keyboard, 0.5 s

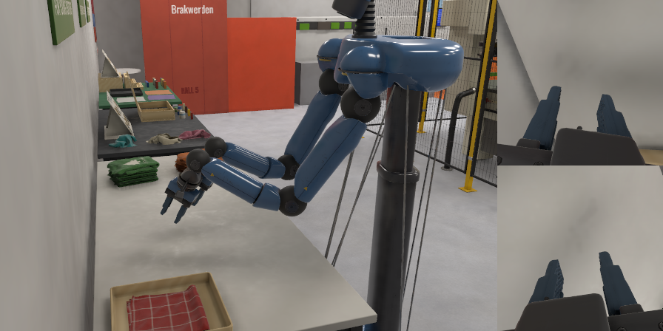R -214 634 1560, -45 88 14, -84 -47 26, 43. L -258 636 1417, -45 88 14, 84 47 -26, 44. Base. Camera 800, 0 31 95, 100 0 0

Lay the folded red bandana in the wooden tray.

L> d5 s16 q1 x3
